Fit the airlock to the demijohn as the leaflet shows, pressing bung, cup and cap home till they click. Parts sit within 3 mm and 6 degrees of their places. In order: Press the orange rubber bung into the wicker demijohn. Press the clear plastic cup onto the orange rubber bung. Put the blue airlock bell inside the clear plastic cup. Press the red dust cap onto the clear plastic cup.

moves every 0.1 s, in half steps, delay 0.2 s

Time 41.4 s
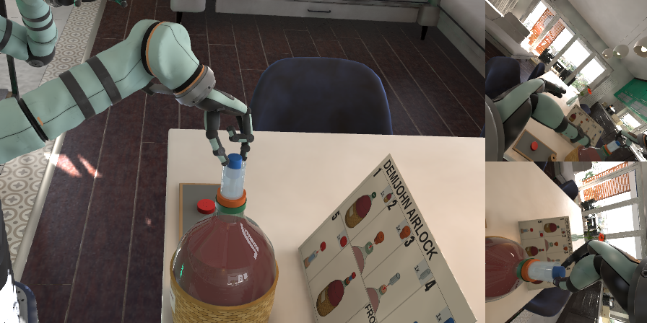C534 R506626440523589461586500551011t512521604i513554605m505537557e415612414 L433610550557498418418495443080t513510603i518411604m503411605e375669614

Rt500498500i500502500
Rt500497500i500503500
Rt500494500i500507500m500500501
Ri500508500m500500502
Rt501497500m500500504
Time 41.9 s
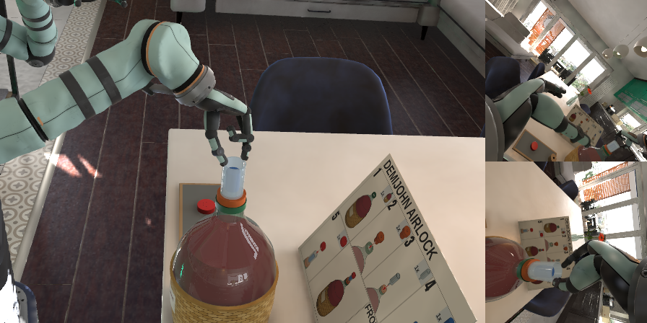C534 R506626440523589461586500551016t512518604i513557605m505537557e415612414 L433610550557498418418495443080t513510603i518411604m503411605e375669614

Rm500500504
R497494501
R497484501m500500502
R497472501
R497456501
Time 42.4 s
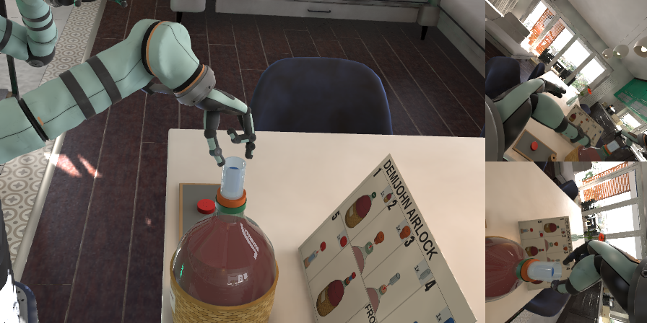C534 R506625440523589461586500551022t513515604i513564605m505537562e415612415 L433610550557498418418495443080t513510603i518411604m503411605e375669614

R495444502
R495450502
R497466501
R497480501
R497492501501500498500
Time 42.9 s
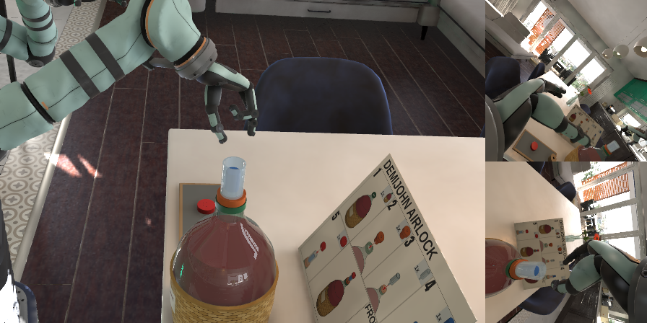C534 R506614440523589462586500551022t513515604i513564605m505536562e418609418 L433610550557498418418495443080t513510603i518411604m503411605e375669614

hold
R496496500
hold
hold
R495506513500498500500t500494500i500506500
R494518526500494500500t500489500i500511500
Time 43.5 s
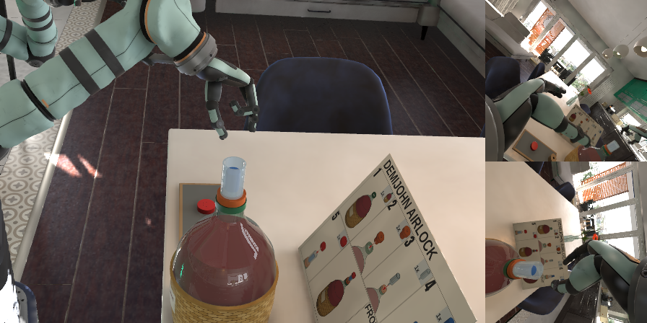C534 R506614440524589462586499551022t513515604i513564605m505536562e418609418 L433610550557498418418495443080t513510603i518411604m503411605e375669614

R491534544500490500500t500489500i500511500
R487550559500488500500e503514499
R485558569500486500500e503514497
R485562574500484500500e506522502
R485562574500482500500
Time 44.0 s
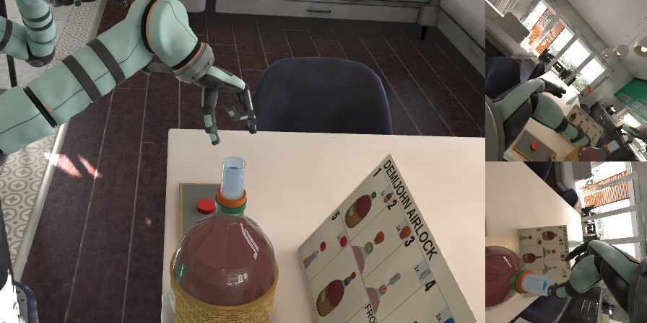C534 R504625453527589464581499559039t513504604i513575606m505536562e417612417 L433610550557498418418495443080t513510603i518411604m503411605e375669614

R485562574502482501500
R485562576502482501500
R485564574500484500500
R485564574499484502500
R487562575502482501500
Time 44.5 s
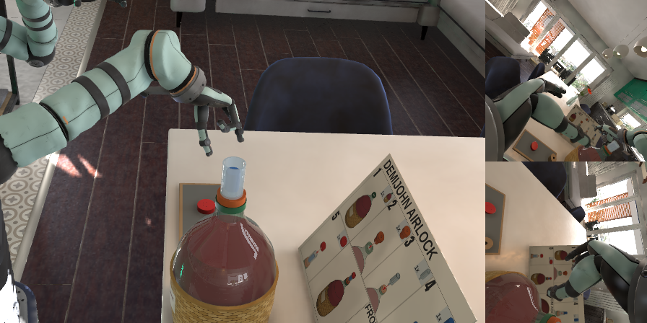C534 R501642472532589468571499570040t512503604i513575606m505536562e421620420 L433610550557498418418495443080t513510603i518411604m503411605e375669614

R485562574500482500500
R485562574500484500500
R485562574500484500500
R485562574500484500500
R486562572500484500500
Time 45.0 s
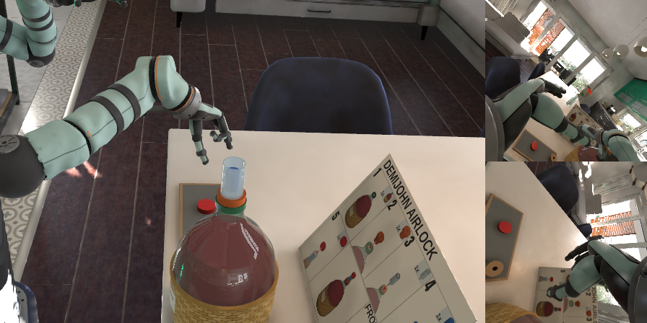C534 R498663495536589474558500581040t512503604i513575606m505536562e427630428 L433610550557498418418495443080t513510603i518411604m503411605e375669614

R487564570500484500500
R488570562501486498500
R490576552503490499500
R490584541
R493588534
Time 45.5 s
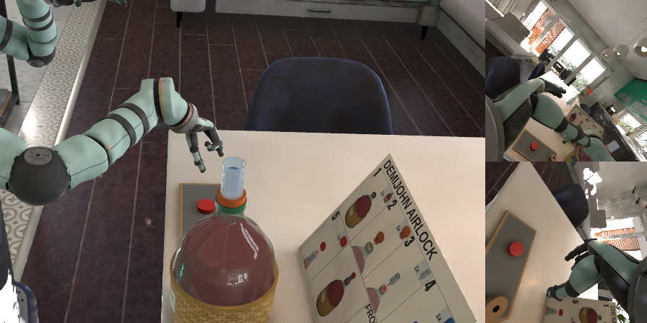C534 R496680511539589478548500588040t512503604i513575606m505536562e430643438 L433610550557498418418495443080t513510603i518411604m503411605e375669614

R493588529
R493580527
R494558519
R496536511
R496514505
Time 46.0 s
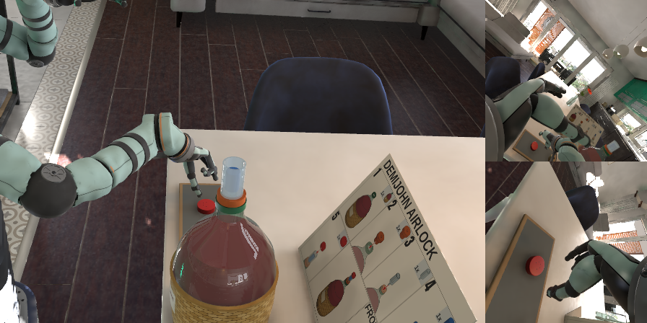C534 R495705521539590479547500589040t512503604i513575606m505536562e429656447 L433610550557498418418495443080t513510603i518411604m503411605e375669614

hold
hold
hold
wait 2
R499496497
hold
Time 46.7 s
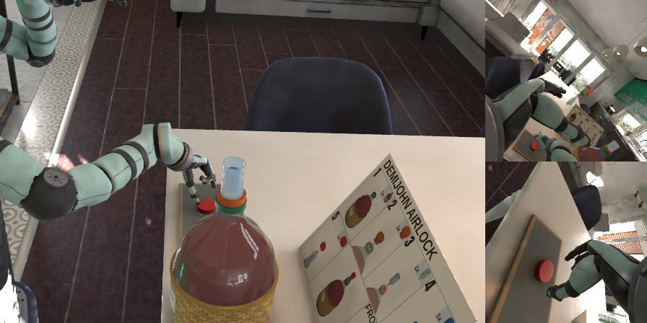C534 R494708521540589479547500588040t512503604i513575606m505536562e429657448 L433610550557498418418495443080t513510603i518411604m503411605e375669614

hold
R497498501
hold
R497498501
R498506499
R498518499
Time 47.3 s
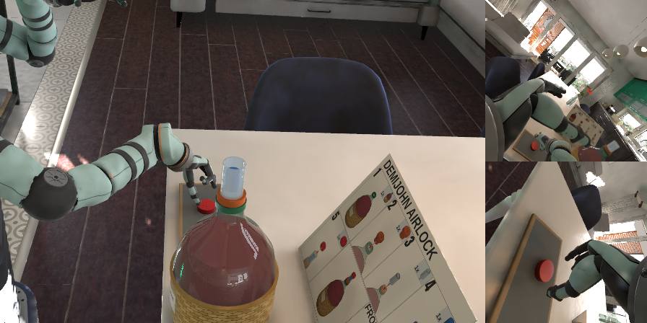C534 R494708521540589479547500588040t512503604i513575606m505536562e429657448 L433610550557498418418495443080t513510603i518411604m503411605e375669614

R497528501
R497530501
R497524501
R497516501
R498506499
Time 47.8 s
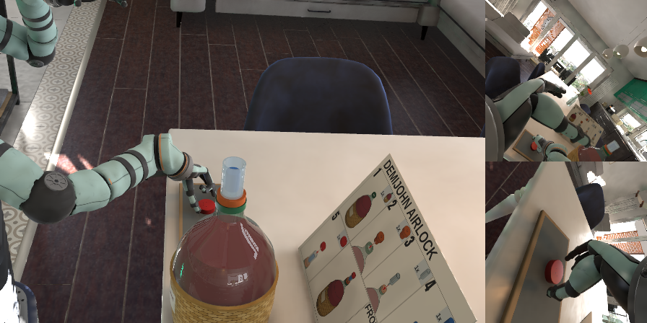C534 R494716521539590479547500589040t512503604i513575606m505536562e427661449 L433610550557498418418495443080t513510603i518411604m503411605e375669614

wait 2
Rt500507500i500496500
hold
Ri500496500
Rt500505500i500496500
Ri500496500
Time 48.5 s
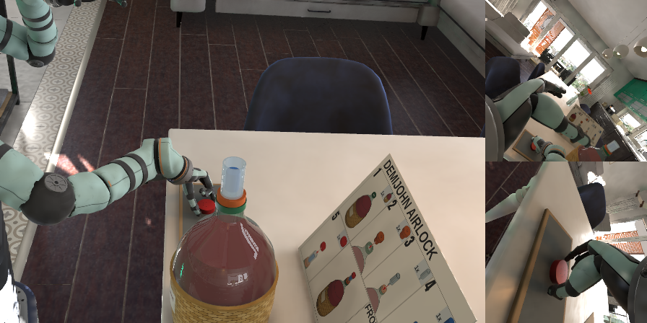C534 R495717521540589479547500588032t513509604i513571606m505536562e427661450 L433610550557498418418495443080t513510603i518411604m503411605e375669614

Rt500504500i500496500
Rt500503500i499496500
Rt501504500i500495500
Rt500504500i500495500
Rt500502500i500497500
Rt501506499i501494499m500500498
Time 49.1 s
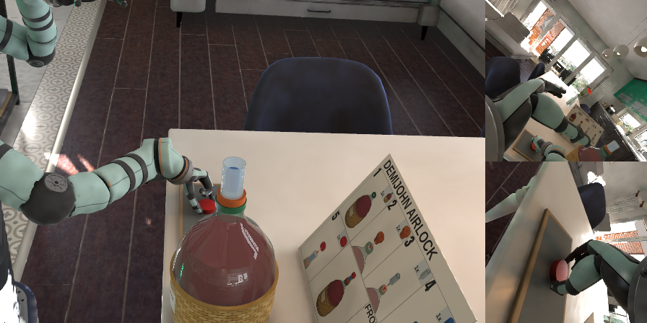C534 R495716521540589479547500588025t513513604i513566606m505536562e427661450 L433610550557498418418495443080t513510603i518411604m503411605e375669614

Rt501510498i501490498m500500497
R497488501
R497472501t500512498i501489498m500500497
R498460499m500500497
R496458499
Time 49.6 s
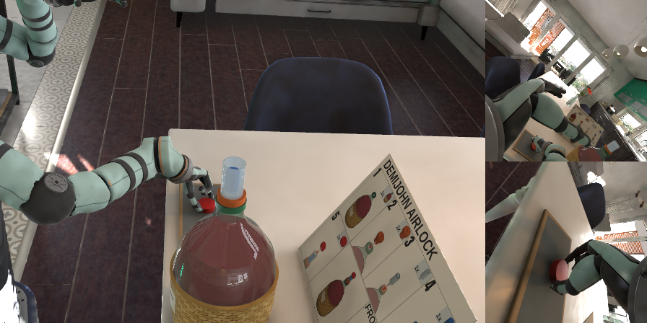C534 R495714521540589479546500589024t513514604i513565605m505537559e428660449 L433610550557498418418495443080t513510603i518411604m503411605e375669614

R497466501m500500497
R498482499
R498494499
Rm500500498
hold
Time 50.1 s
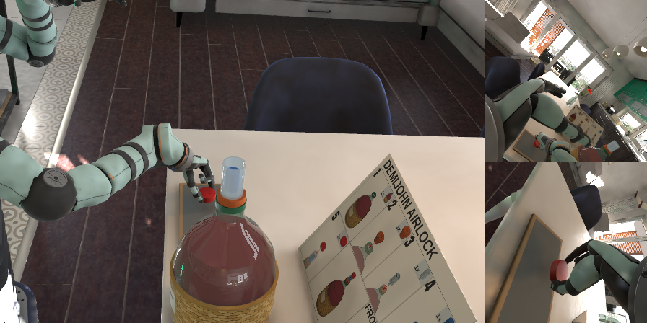C534 R494708521540590479547500588024t512514604i513565605m505537555e428658448 L433610550557498418418495443080t513510603i518411604m503411605e375669614

R499488497
R499474493t502511499m500501498
R500452485497504501500
R503430471497508503500e511456478
R504416457497510503500
R507412445497512503500
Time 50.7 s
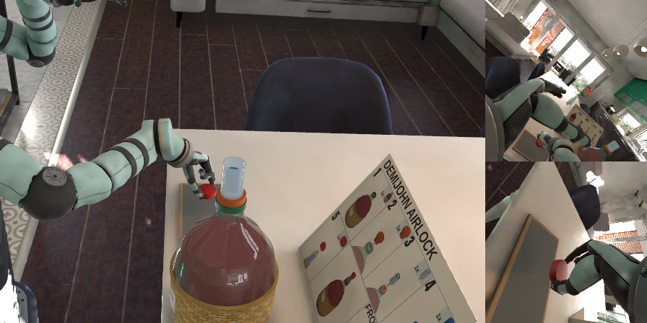C534 R495698517538590477549501587024t513514604i513565605m505538553e430652444 L433610550557498418418495443080t513510603i518411604m503411605e375669614

R509410441496514505500
R509410439496514505500
R509410439496514505500
R509410441496516505500
R509410439494516504500
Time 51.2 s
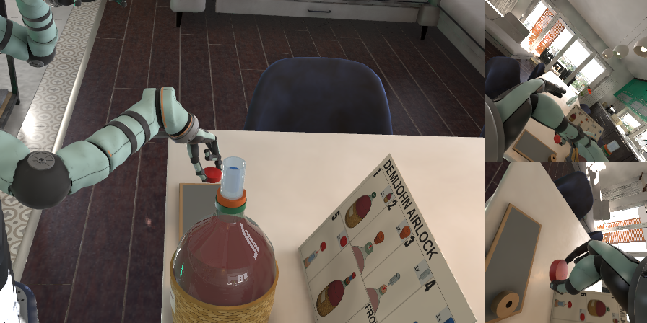C534 R498675501532590470559506580024t513514604i513565605m505538552e430637434 L433610550557498418418495443080t513510603i518411604m503411605e375669614

R509410439494514504500
R509412441496514505500
R509412441496516505500
R509410441494516504500
R509410441495514502500
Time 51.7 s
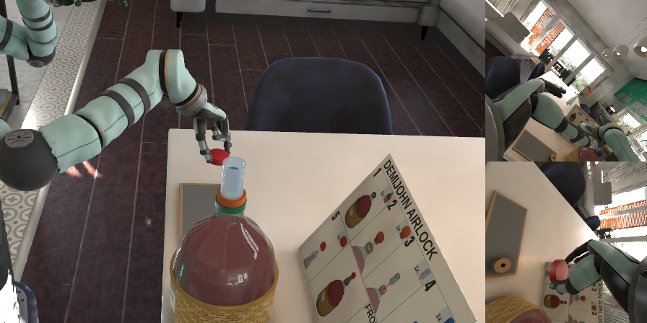C534 R500651484523590462570511571024t513514604i513565605m505538552e428624429 L433610550557498418418495443080t513510603i518411604m503411605e375669614

R509412441497514503500t500512498
R507412440494514504500
R507414440494514504500
R510420437495516502500
R510434431495516502500
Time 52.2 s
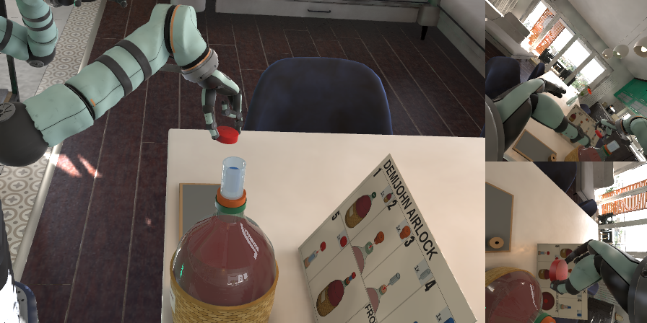C534 R503630468515589457577516561024t513514604i513565605m505538552e427612429 L433610550557498418418495443080t513510603i518411604m503411605e375669614

R510456420495514502500
R511482418495512502500
R509504428497508501500
R506514447497504501500
R502514468
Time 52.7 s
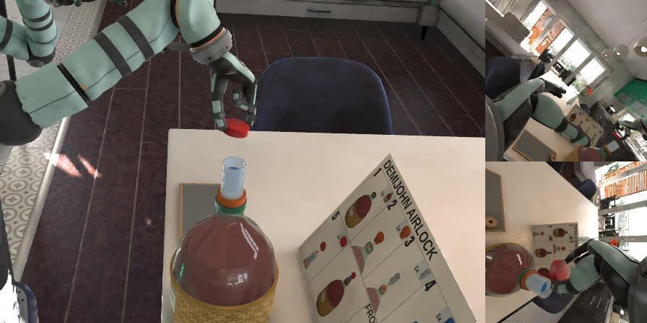C534 R506619446506588453584521550024t512514604i513565605m505538552e425608429 L433610550557498418418495443080t513510603i518411604m503411605e375669614

R499508487
R497502497
hold
hold
hold
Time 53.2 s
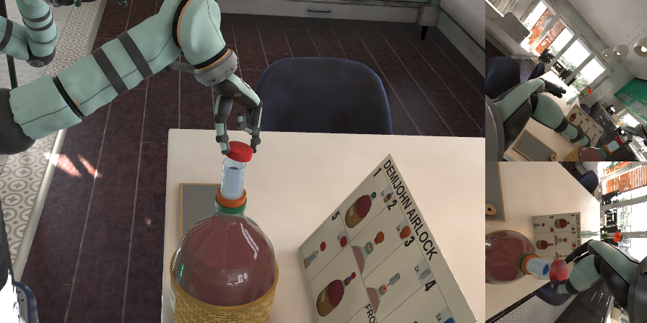C534 R507622441506587452584522549024t512514604i513565605m505538552e424609427 L433610550557498418418495443080t513510603i518411604m503411605e375669614

hold
hold
R494496504
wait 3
R497504501501500498500
R497510501
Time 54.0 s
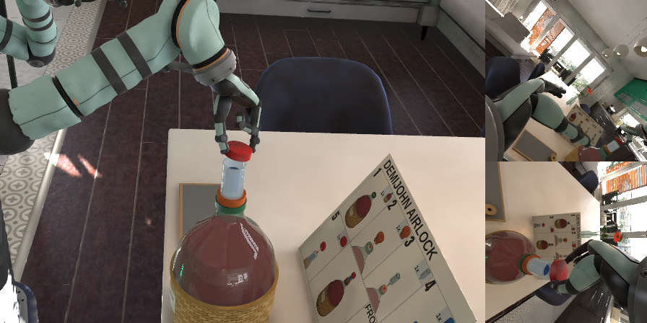C534 R507622441506587452584522549024t512514604i513565605m505538552e424609426 L433610550557498418418495443080t513510603i518411604m503411605e375669614

R496512500501500498500
R496512500
R494506500
R492502499
R492498499501500498500
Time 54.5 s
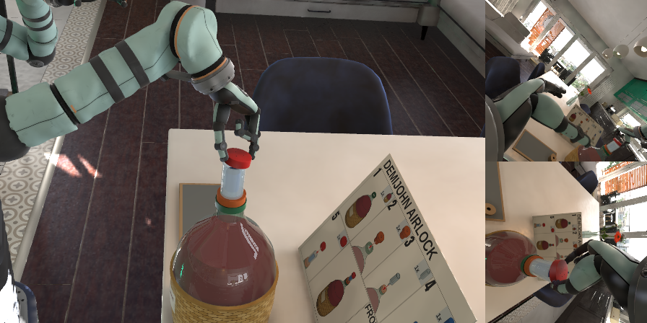C534 R507626441507588452585520549024t512514604i513565605m505538552e423611424 L433610550557498418418495443080t513510603i518411604m503411605e375669614

R492498499504500495500
R490498498506500490500
R492498499509500484500
R492498499512500481500
R492498499512500481500
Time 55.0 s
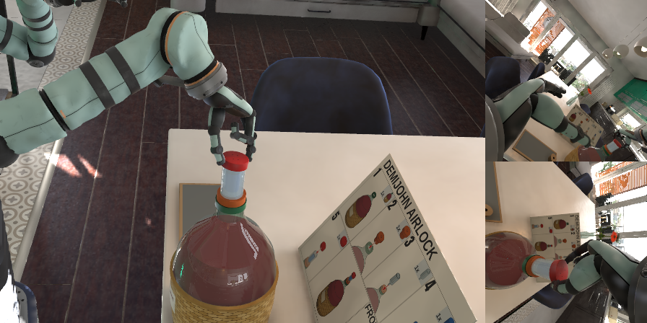C534 R506627440514589456586512550024t512515604i513565605m505538552e419612419 L433610550557498418418495443080t513510603i518411604m503411605e375669614

R496500500509500488500
R497502501505500493500
R499500502
hold
hold
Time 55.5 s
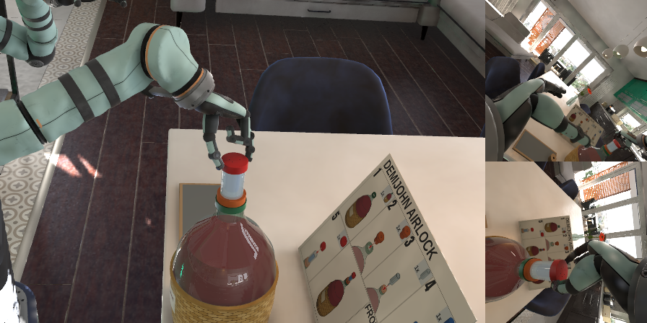C534 R506628440523589462586499550024t512514604i513565605m505538552e415613414 L433610550557498418418495443080t513510603i518411604m503411605e375669614

hold
Rt502521495i502481496m500500501
Rt504532489i504469490
Rt504537486i504465487
R497498503i504464486
R497504503t506537486
R497510503m500500499
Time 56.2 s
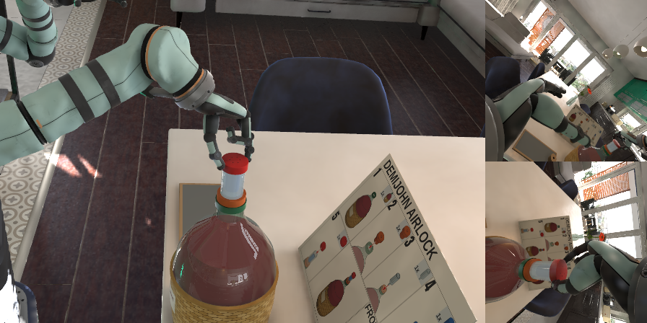C534 R506628440523590462586499550022t511516604i517564605m505538553e415613414 L433610550557498418418495443080t513510603i518411604m503411605e375669614

R497512501t508537485
R498516499
hold
hold
hold
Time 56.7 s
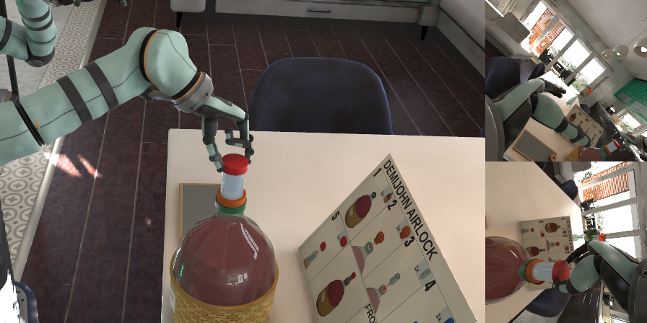C534 R505629441524589462586499551022t510516604i511564605m505538552e414613413 L433610550557498418418495443080t513510603i518411604m503411605e375669614

R501506498t504520495i503481496
R501502498t500501500i500500501
R500502500t500499500i500501500
R498500499t500499500i500502500
R498496499t500499500i500502500
R497490501t500499500i500503500
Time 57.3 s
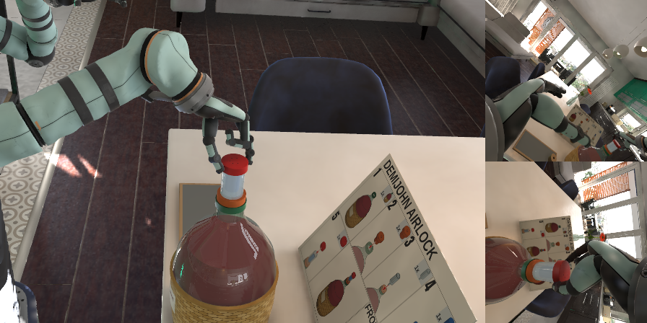C534 R506630440523590462586499551026t509513604i511566605m505538552e414613413 L433610550557498418418495443080t513510603i518411604m503411605e375669614

R496482500t501491500i500508500m500499504
R491474501t503485500i501513500m500500505
R475464503t503482500i501516500m500500506
R457456504t502489500i501511500m500500505
R432454503i501504500m500500505
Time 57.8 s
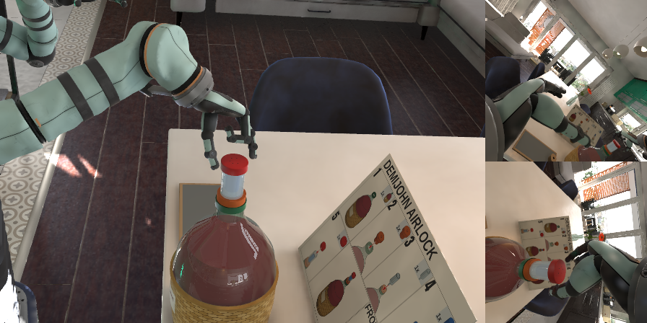C534 R504625440523590462586499551046t512500605i512579606m505537557e414612413 L433610550557498418418495443080t513510603i518411604m503411605e375669614

R412456504m500499504
R405460505
R412464506m500500501
R434472504
R458480503
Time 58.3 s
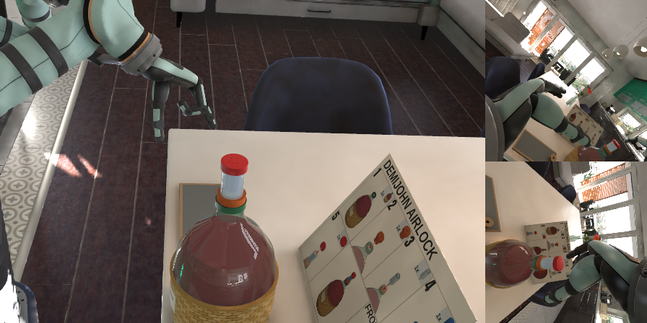C534 R482614441524589462586499551052t512495604i513583606m505536562e399603405 L433610550557498418418495443080t513510603i518411604m503411605e375669614

R480490503
R493496501
hold
hold
hold
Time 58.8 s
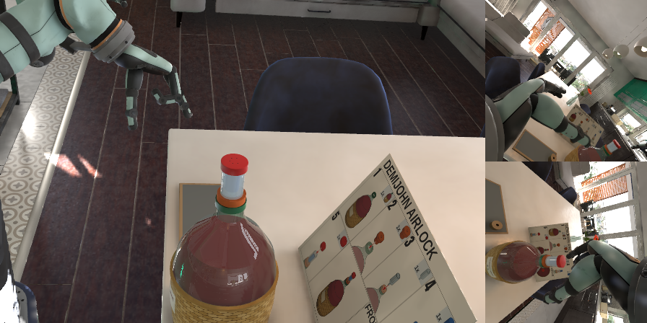C534 R477612442523590462586499551052t512495604i513583606m505537562e395601404 L433610550557498418418495443080t513510603i518411604m503411605e375669614

hold
hold
hold
hold
hold
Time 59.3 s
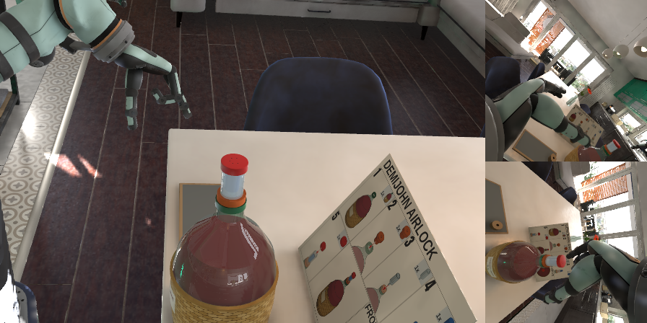C534 R477612442523590462586499551052t512495604i513583606m505537562e395601404 L433610550557498418418495443080t513510603i518411604m503411605e375669614

hold
hold
hold
hold
hold
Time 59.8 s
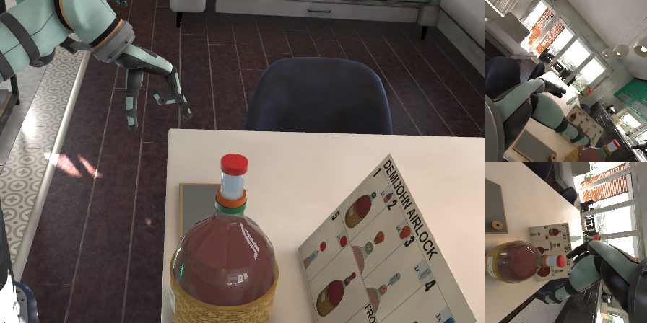C534 R477612442523590462586499551052t512495604i513583606m505537562e395601404 L433610550557498418418495443080t513510603i518411604m503411605e375669614

done
